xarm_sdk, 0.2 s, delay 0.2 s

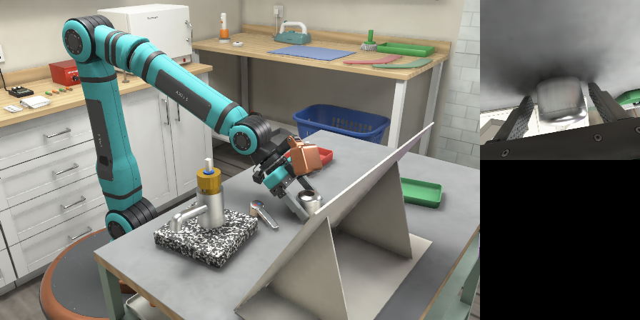R 683 -41 18, 73 -5 -69, 7 100 0, 82. Camera 933 -883 551, -42 80 -43, 89 45 -3
arm.set_servo_cartesian([683.5, -40.8, 18.4, -179.8, 46.7, 176.3])
arm.set_gripper_position(635)

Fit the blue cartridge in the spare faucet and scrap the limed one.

arm.set_servo_cartesian([683.0, -40.5, 18.2, -179.7, 46.7, 176.3])
arm.set_gripper_position(296)
